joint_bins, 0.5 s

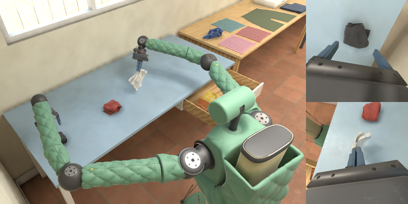R joints 102 13 -95 51 -42 96 -89, 936 54 1001, -40 45 -80, 75 66 0, 3. L joints 115 73 -106 77 95 -98 15, 755 763 940, 0 -1 -100, -20 98 -1, 105. Torso joints 462. Base. Camera -439 757 2031, 64 -39 -66, -52 -85 -1

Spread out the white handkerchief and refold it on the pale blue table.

126 130 128 132 127 126 128 2 128 128 128 128 128 128 128 244 128 128 128 128
